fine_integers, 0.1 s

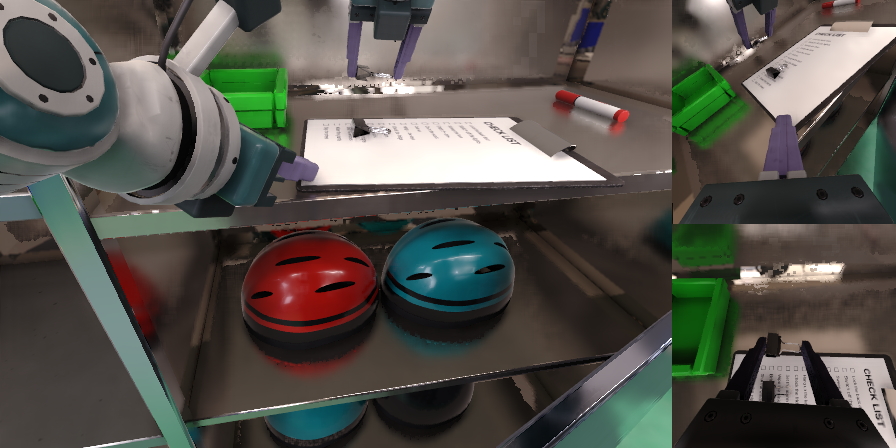R 401 -510 920, 43 -56 -70, -81 -58 -4, 51. L 351 -296 863, 19 -86 -47, -96 -7 -26, 0. Head -54 33. Camera 152 -73 996, 49 -68 -55, -81 -58 0
40089,-51000,91969,23335,-12288,9996,5117,35130,-29643,86344,15753,-17107,12000,0,-9477,5792

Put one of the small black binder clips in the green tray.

46124,-49395,92983,24021,-11841,10149,1983,35079,-29559,85957,15818,-17230,11908,0,-9472,5803
